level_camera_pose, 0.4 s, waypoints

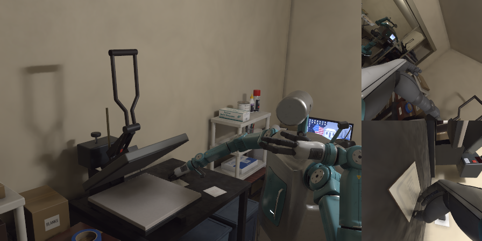R -30 865 1886, -43 72 54, -83 -9 -55, 25, tips 15 27 125, 21 67 125, 4 67 126. L 281 284 914, -71 -12 69, 69 3 72, 96, tips 15 12 123, 21 -106 124, 4 -106 125. Camera 880, 0 25 97, 100 -1 0
R492716722457572554417491445025t500500500i500500500m500500500 L570571479429488569569503572096t500500500i500500500m500500500

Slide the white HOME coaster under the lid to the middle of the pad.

R503717705460573556414491450025i500501500
